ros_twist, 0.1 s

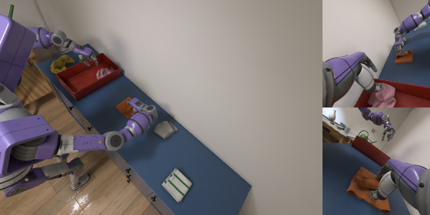R 582 -168 33, 1 39 -92, 4 92 39, 25, tips 15 19 124, 15 74 125, 6 43 74, -10 40 66. L 550 172 203, 20 -24 -95, -61 73 -32, 25, tips 15 -19 124, 15 -75 125, 6 -43 74, -10 -40 66. Base. Camera 180 -614 1000, 49 26 -83, 67 -73 16

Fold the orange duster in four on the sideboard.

right_twist: {linear: {x: 0.000, y: 0.004, z: 0.003}, angular: {x: -0.03, y: -0.01, z: 0.00}}
right_gripper: {position: 0.025}
right_thumb: {thumb_x: 0.000, thumb_y: 0.000, thumb_z: 0.000}
right_index: {index_x: 0.000, index_y: 0.000, index_z: 0.000}
right_middle: {middle_x: 0.000, middle_y: 0.000, middle_z: 0.000}
right_ring: {ring_x: 0.000, ring_y: 0.000, ring_z: 0.000}
left_twist: {linear: {x: 0.000, y: 0.000, z: 0.000}, angular: {x: 0.00, y: 0.00, z: 0.00}}
left_gripper: {position: 0.025}
left_thumb: {thumb_x: 0.000, thumb_y: 0.000, thumb_z: 0.000}
left_index: {index_x: 0.000, index_y: 0.000, index_z: 0.000}
left_middle: {middle_x: 0.000, middle_y: 0.000, middle_z: 0.000}
left_ring: {ring_x: 0.000, ring_y: 0.000, ring_z: 0.000}
cmd_vel: {linear: {x: 0.000, y: 0.000}, angular: {z: 0.00}}
